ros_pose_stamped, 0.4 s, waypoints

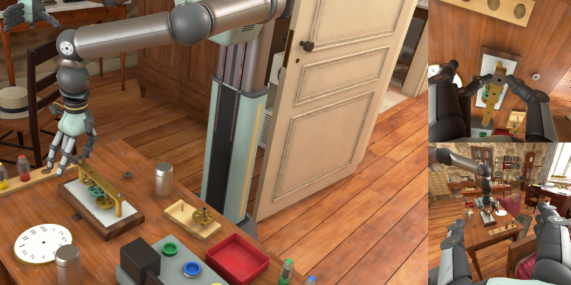R 536 -347 357, 41 91 -7, 91 -40 8, 126, tips 0 -75 145, 23 74 147, 0 74 147, -23 74 147. L 630 84 121, -1 -1 -100, -98 -17 1, 21, tips 0 20 144, 23 -78 145, 0 -19 146, -23 -87 141. Base. Camera 1090 978 791, -64 -57 -52, -71 70 10
right_pose: {position: {x: 0.5361, y: -0.3471, z: 0.3571}, orientation: {x: -0.597, y: -0.423, z: -0.587, w: 0.347}}
right_gripper: {position: 0.1261}
right_thumb: {thumb_x: 0.0000, thumb_y: -0.0753, thumb_z: 0.1451}
right_index: {index_x: 0.0230, index_y: 0.0736, index_z: 0.1467}
right_middle: {middle_x: 0.0000, middle_y: 0.0736, middle_z: 0.1467}
right_ring: {ring_x: -0.0230, ring_y: 0.0736, ring_z: 0.1467}
left_pose: {position: {x: 0.6296, y: 0.0837, z: 0.1205}, orientation: {x: 0.766, y: -0.643, z: -0.001, w: 0.004}}
left_gripper: {position: 0.0210}
left_thumb: {thumb_x: 0.0000, thumb_y: 0.0200, thumb_z: 0.1444}
left_index: {index_x: 0.0230, index_y: -0.0783, index_z: 0.1446}
left_middle: {middle_x: 0.0000, middle_y: -0.0187, middle_z: 0.1459}
left_ring: {ring_x: -0.0230, ring_y: -0.0869, ring_z: 0.1414}
base: {forward: 0.0000, left: 0.0000, turn_left: 0.000}

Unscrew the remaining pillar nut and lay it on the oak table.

right_pose: {position: {x: 0.5355, y: -0.3466, z: 0.3577}, orientation: {x: -0.597, y: -0.423, z: -0.588, w: 0.346}}
left_pose: {position: {x: 0.6294, y: 0.0847, z: 0.1379}, orientation: {x: 0.798, y: -0.603, z: 0.001, w: 0.004}}
left_gripper: {position: 0.0063}
left_thumb: {thumb_x: 0.0000, thumb_y: 0.0037, thumb_z: 0.1382}
left_index: {index_x: 0.0230, index_y: -0.0778, index_z: 0.1448}
left_middle: {middle_x: 0.0000, middle_y: 0.0080, middle_z: 0.1340}
left_ring: {ring_x: -0.0230, ring_y: -0.0896, ring_z: 0.1402}
base: {forward: -0.0005, left: 0.0007, turn_left: 0.000}
